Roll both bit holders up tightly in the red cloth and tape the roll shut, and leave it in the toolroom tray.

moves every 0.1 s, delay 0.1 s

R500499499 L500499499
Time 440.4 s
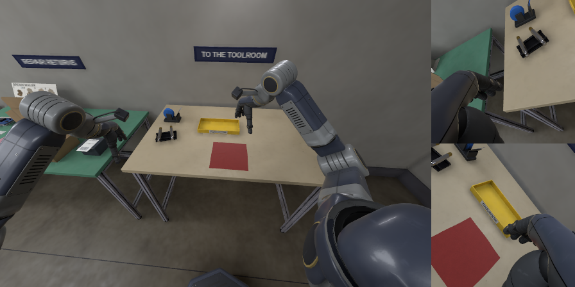C543 R530586372500600500470500595096t515488623i521606624m504606625r487607622l472604602e591582314 L417592341500600500530500405096t515512623i521394624m504394625r487393622l472396602e385582262 E482542

E511504
E536514
E566526
E587534
E588535
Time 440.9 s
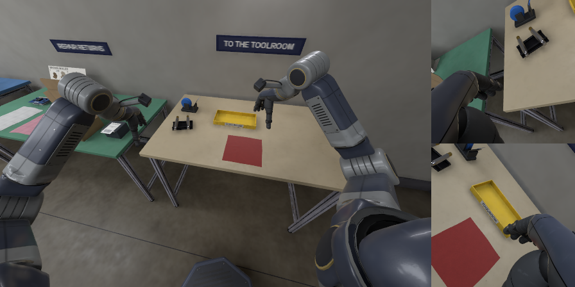C547 R555585366500600500487500599096t515488623i521606624m504606625r487607622l472604602e604581298 L438590354500600500513500401096t515512623i521394624m504394625r487393622l472396602e393581282 E492546

E566526
hold
hold
hold
hold
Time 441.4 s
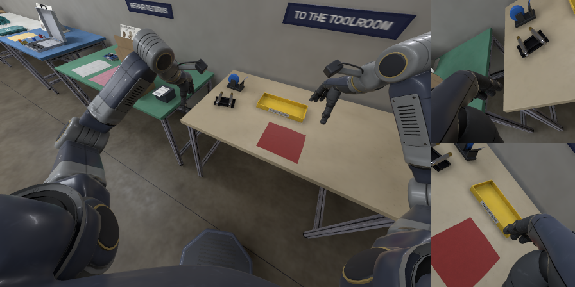C553 R591583347500600500515500599096t515488623i521606624m504606625r487607622l472604602e619579268 L475588368500600500485500401096t515512623i521394624m504394625r487393622l472396602e412578312 E509553

hold
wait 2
B502500498
B508501493
L500500499 B517501487
B525502480
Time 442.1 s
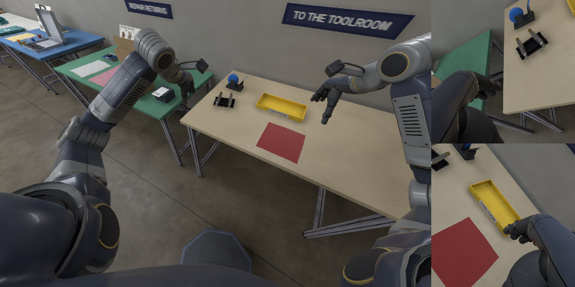C553 R591582347500600500515500599096t515488623i521606624m504606625r487607622l472604602e619579269 L475588369500600500485500401096t515512623i521394624m504394625r487393622l472396602e412579312 E509553

B532502474
B538502469
B544502465
B548502462
B550502459
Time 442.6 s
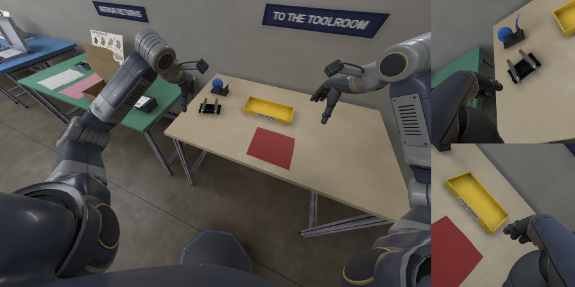C553 R591583347500600500515500599096t515488623i521606624m504606625r487607622l472604602e619579267 L476588368500600500485500401096t515512623i521394624m504394625r487393622l472396602e411579308 E509553

B551502458
B552503457
B552503458
B549502461
B545502464
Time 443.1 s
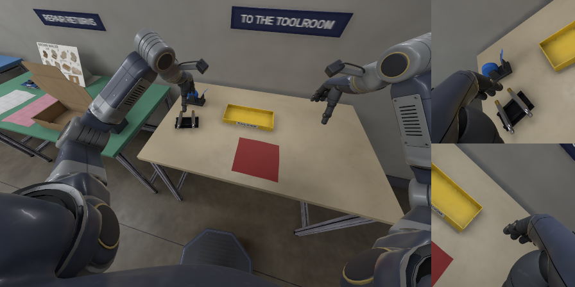C554 R591583347500600500515500599096t515488623i521606624m504606625r487607622l472604602e619579267 L475588368500600500485500401096t515512623i521394624m504394625r487393622l472396602e411578307 E509553

B540502467
B534502472
B527501478
B520501484
R499499497 B512501490
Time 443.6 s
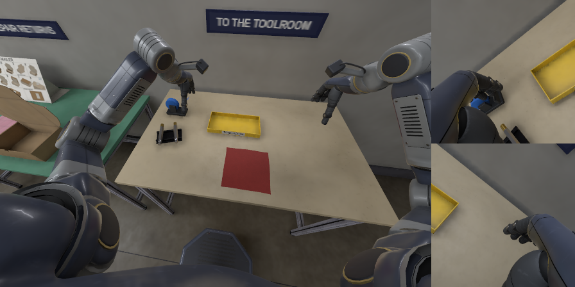C554 R590583346500600500515500599096t515488623i521606624m504606625r487607622l472604602e619579267 L475588367500600500485500401096t515512623i521394624m504394625r487393622l472396602e412578311 E509553

hold
hold
B500500500
R499503499e499503502 L500503499e502503501
R500511502e499510502 L500511502e502510501
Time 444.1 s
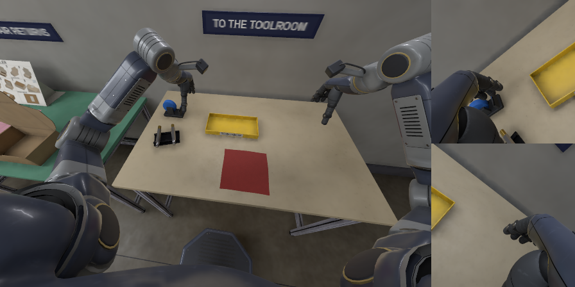C553 R591582346500600500515500599096t515488623i521606624m504606625r487607622l472604602e620579268 L475588368500600500485500401096t515512623i521394624m504394625r487393622l472396602e412578312 E509553

R500519502e499518501 L500519502e501518500
R500524499e499523500 L500524499e500523499
R499523497e500523499 L499523497e500523499
R499519497e500520501 L499520497e501521500
R500517498e499519502 L499518498e501519501
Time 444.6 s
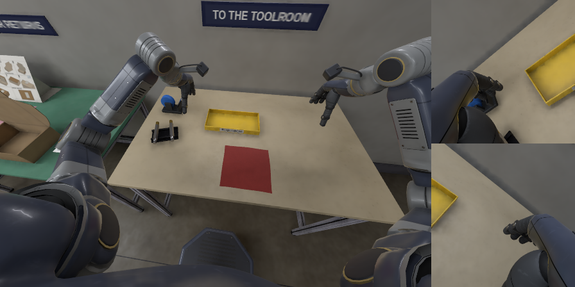C553 R590584346500600500515500599096t515488623i521606624m504606625r487607622l472604602e619580267 L475590368500600500485500401096t515512623i521394624m504394625r487393622l472396602e412580311 E509553

R500514499e500517503 L500514499e502516502
R500508500 L500507500e503510503
Le500502501
hold
R499499498
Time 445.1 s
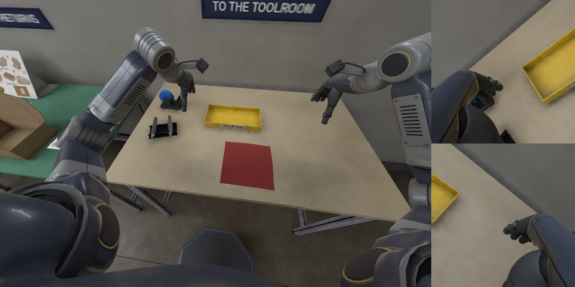C554 R591583347500600500515500599096t515488623i521606624m504606625r487607622l472604602e619579268 L475588368500600500485500401096t515512623i521394624m504394625r487393622l472396602e412578312 E509553

hold
R499500498500499500500 L497501500
R500504491500493500500 L481506506
R502508481501486500500 L462511514
R502510476501483501500 L453513516500501500500
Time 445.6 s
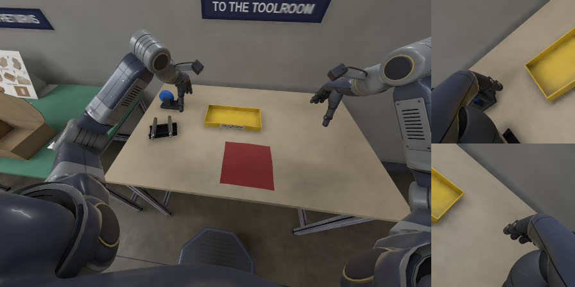C554 R591584344500600500508500600096t515488623i521606624m504606625r487607622l472604602e620580266 L470590370500600500485500401096t515512623i521394624m504394625r487393622l472396602e410579310 E509553

R502510476501482501500 L454514515500502500500
R503510477501481500500 L462515513500504500500e486511483
R503511477501481500500 L470514511501507500500e489508486
R503511477501482501500 L479514507501511500500e492509488
R503511477500482501500 L487514504501515499500e496511490
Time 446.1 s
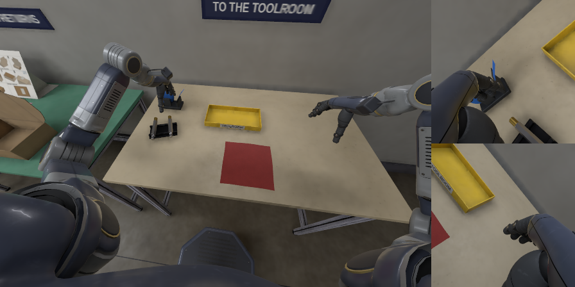C553 R592590332499600502473498596096t515488623i521606624m504606625r487607622l472604602e621591254 L449598378500600500476500403096t515512623i521394624m504394625r487393622l472396602e402586301 E509553

R503511477500482501500 L493514502501517499500e498510492
R503511477500482501500 L495513500501517499500
R503511476501482500500 L496514500501518499500
R503510477501482500500e498508485 L496514500501518500500
R502510477500482500500e501502483 L496514500501518500500
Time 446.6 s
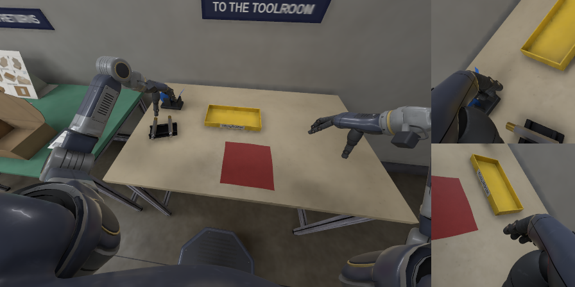C553 R594596320497600503442496582096t515488623i521606624m504606625r487607622l472604602e619599245 L446606380502600501446502416096t515512623i521394624m504394625r487393622l472396602e400591297 E509553

R503511477500481501500e503498481 L496513500501518499500
R503511477500481501500e504497481 L496513500501519499500
R503511477501482500500e504496481 L496514500501519499500
R503511477501482500500e503494482 L496514501501518500500
R503510477500482501500e503493483 L496513501501518500500
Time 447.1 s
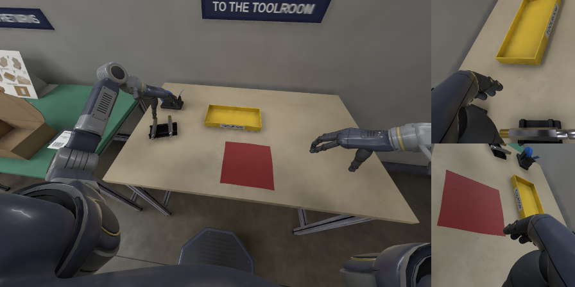C553 R595602307496600503418495556096t515488623i521606624m504606625r487607622l472604602e620598234 L444614380504600502420504440096t515512623i521394624m504394625r487393622l472396602e402593297 E509553

R503510477500482501500e504492484 L496513500501518499500
R502511478500483500500e504492485 L496514500501518499500
R501507485500489500500e502494491 L496514500501518500500
L496513500501517500500
L497508500500511500500
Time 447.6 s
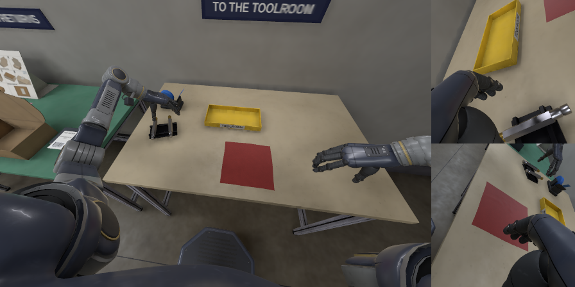C553 R596607298494600502406494532096t515488623i521606624m504606625r487607622l472604602e621595226 L442621381505600502405505470096t515512623i521394624m504394625r487393622l472396602e405591302 E509553

L499502500500504500500
R500499499
hold
L499499498500500500500
hold
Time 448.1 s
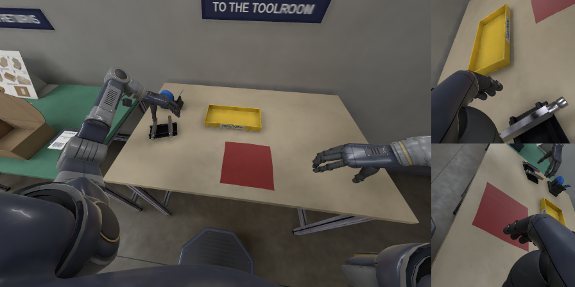C553 R596607298494600502406494532096t515488623i521606624m504606625r487607622l472604602e621595226 L441623381505600501403505477096t515512623i521394624m504394625r487393622l472396602e407590304 E509553

hold
R499500498
L500500499
hold
R500499499
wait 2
Li501500500r500507501l500501501
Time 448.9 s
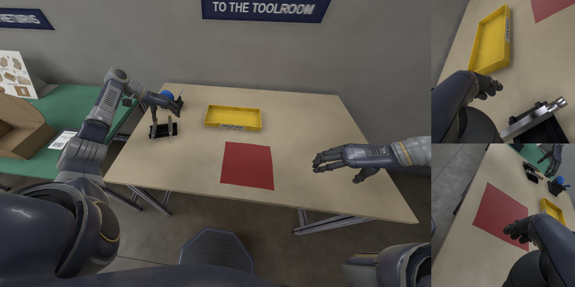C553 R596607298494600502406494532096t515488623i521606624m504606625r487607622l472604602e621595226 L441623381505600501403505477096t515512623i521394624m504394625r487393622l472396602e407590304 E509553

Li502500500m501500500r500533498l502518507
Lm502500500r502561474l505549500
Li502500500r502555453l507562474
Lr504530452l505543454
Lr502505472
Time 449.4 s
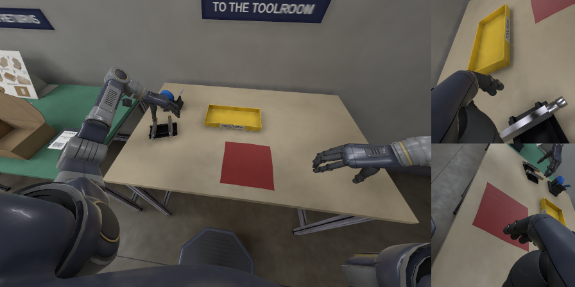C553 R596607298494600502406494532096t515488623i521606624m504606625r487607622l472604602e621595226 L441623381505600501403505477096t515512623i523395624m506394625r490458587l477456591e407590304 E509553

Lr500501488l501500480
Lr500500495
L500501499t500493501i500510501m500508500l501500496
L501504498t500488501i500515501m500512500l500500498
L502507497t500488501i500513500m500512500
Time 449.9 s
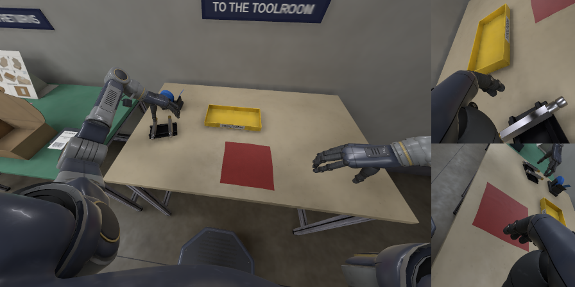C553 R596607298494600502406494532096t515488623i521606624m504606625r487607622l472604602e621595226 L442624381505600501403505477088t515506624i524404626m506401625r490460566l479461560e407590304 E509553

L501508497t500487500i500511500m500512500
L501509497t500488500i500512500m500512500
L501509497t500487500i500513500m500512500
L501509498t500488500i500512500m500512500
L501510499t500489500i500511500m500512500
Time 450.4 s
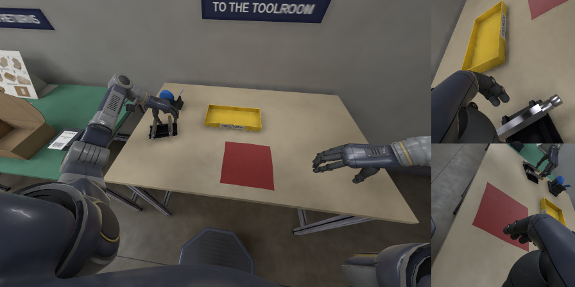C553 R596607298494600502406494532096t515488623i521606624m504606625r487607622l472604602e621595226 L442628380505600501403505477054t515488624i524422625m506418625r490460566l479461560e408593303 E509553

L501512499t500490500i500505500m500511500
L500512499t500493500i500504500m500505500
L499511499t500497500m500503500
L499511499
L500509499t501492498i499505499m500506498r500500498l500500499
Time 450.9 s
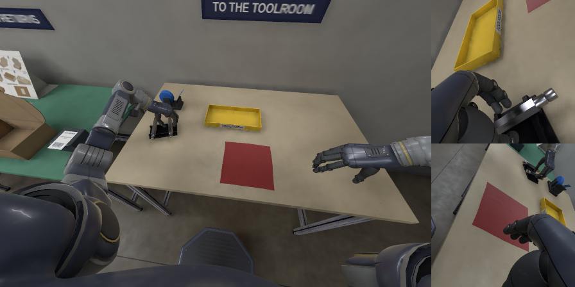C553 R596607298494600502406494532096t515488623i521606624m504606625r487607622l472604602e621595226 L442636380505600501403505477032t515477624i524431625m506430625r490460566l479461560e409596302 E509553

L500504499t500498500i500501500m500501500r500500499l501500500
Li500499500
Lt499503501r500500501l500500501
hold
Lt500501500
hold
L500499498
hold
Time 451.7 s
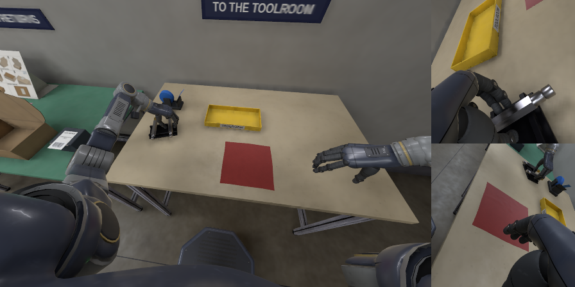C553 R596607298494600502406494532096t515488623i521606624m504606625r487607622l472604602e621595226 L443637380505600501403505477030t515476624i524431625m506431625r490460566l478461560e409596302 E509553

L499499498
hold
hold
Lt500496500i500503500m500503500
Lt500495500i500505500m500505500
Lt500495500
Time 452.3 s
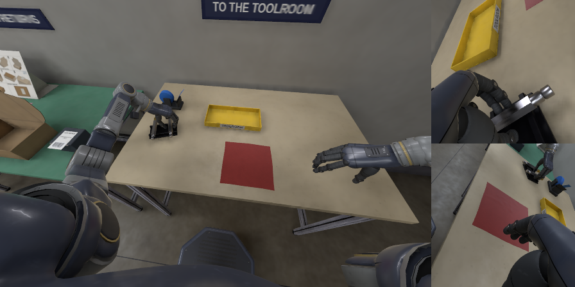C553 R596607298494600502406494532096t515488623i521606624m504606625r487607622l472604602e621595226 L442637380505600501403505477027t515474624i524432625m506432625r490460566l478461560e409596301 E509553

L500499499t500496500i500505500m500505500
Lt500496500i500503500m501500500
Lt500496500i500500499
Lt500496500i500499500
Lt500497499i499504499m500504499l501500499
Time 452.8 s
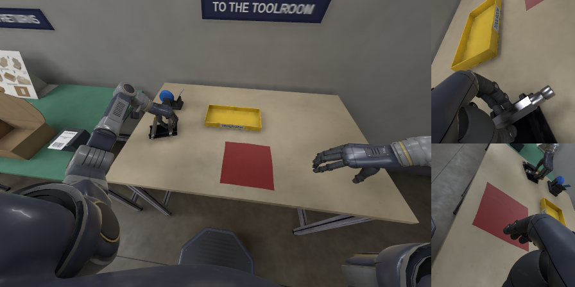C553 R596607298494600502406494532096t515488623i521606624m504606625r487607622l472604602e621595226 L442637380505600501403505477018t515468625i524435625m507434626r490460566l478461560e409596301 E509553

Lt500494498i499507499m499506498r500500497l501500498
Lt501491497i499509498m499508498l501500497
Lt501490497i499507498r500500497
Lt501489496r500500497l501500497
Lt501489497r500500497
Lr500500497l500500498
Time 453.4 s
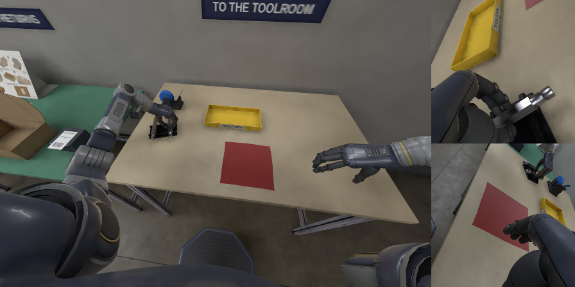C553 R596607298494600502406494532096t515488623i521606624m504606625r487607622l472604602e621595225 L442637380505600501403505477015t515468624i523438625m506438625r490460562l479461556e409596301 E509553

Lr500500497l500500498
hold
Lr500499497l500499498
L501492499
L503478498e495491502
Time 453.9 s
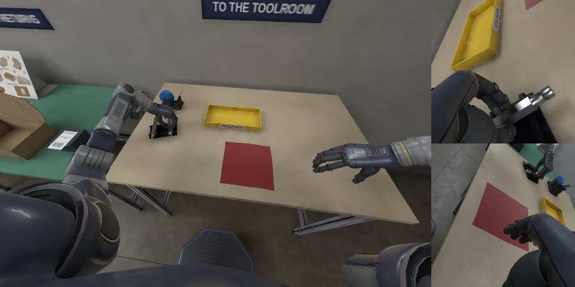C553 R596607298494600502406494532096t515488623i521606624m504606625r487607622l472604602e621595225 L442637380505600501403505477015t515468624i523438625m506438625r490460558l479460553e409596301 E509553

L508468495r499499499l500499499e493489502
L516468490
L527473486
L536480482500498500500r500499499l500499499
L543485480500494500500
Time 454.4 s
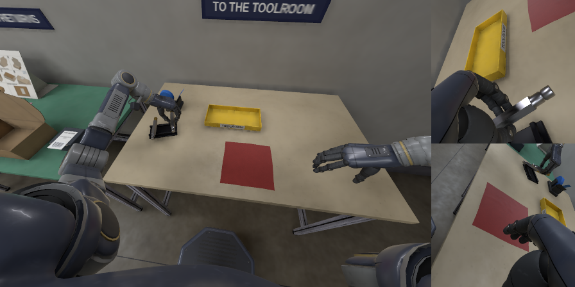C553 R596607298494600502406494532096t515488623i521606624m504606625r487607622l472604602e621595226 L454621375505600501403505476015t515468624i523438625m506438626r490458557l478459551e407595301 E509553

L546490478500489500500e502513492
L547494477500484500500e503514492
L548498477500479500500e506516492
L549500476500476499500e510515496
L549501476500475499500e514513500
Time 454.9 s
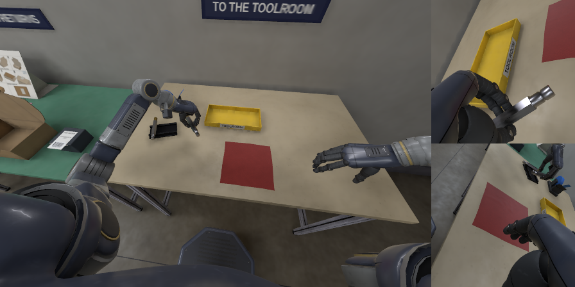C553 R596607298494600502406494532096t515488623i521606624m504606625r487607622l472604602e621595226 L477619364503600503414504450015t515468624i523438625m506438626r490458556l478458551e409601297 E509553

L548501477500475499500e519510507
L549501477500474499500e525507513
L548501476500474499500e533504518
L548500477500474500500e541501522
L548501477500475500500e548498524
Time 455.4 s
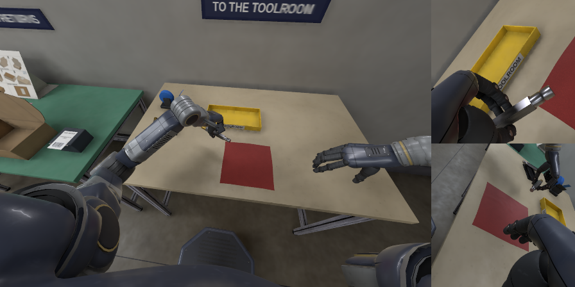C553 R596607298494600502406494532096t515488623i521606624m504606625r487607622l472604602e621595226 L504621352503600504446505416015t515468624i523438625m506438626r490458556l478458551e420607301 E509553

L547503478500476500500e553496522
L544505479500478500500e554495516
L541507480501483500500e550496510
L538511481501489500500t500489497r500499500e542498504
L534515483e533500499
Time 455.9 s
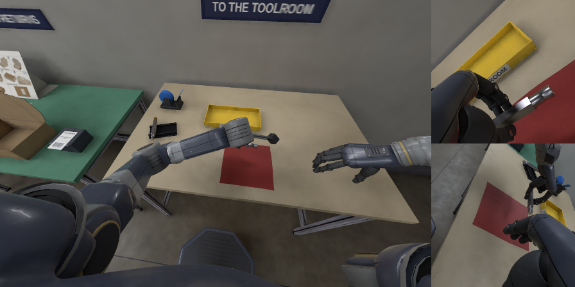C553 R596607298494600502406494532096t515488623i521606624m504606625r487607622l472604602e621595226 L528624340500600505482505402015t515468624i523438625m506438626r490458556l478458551e448605311 E509553

L525514487e522501498
L511507493500500499500
hold
hold
L499499499
